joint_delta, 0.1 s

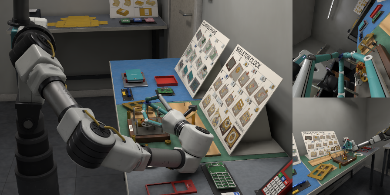R joints 50 62 -72 89 -16 85 -114, 431 -133 118, -34 94 5, -2 5 -100, 8, tips 0 -13 200, 8 5 199, -8 5 200. Torso joints 259. Camera 178 -1413 683, 17 91 -38, 98 -19 -1

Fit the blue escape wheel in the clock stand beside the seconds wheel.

R498499499497499502497492t500511496i493493497m507492496
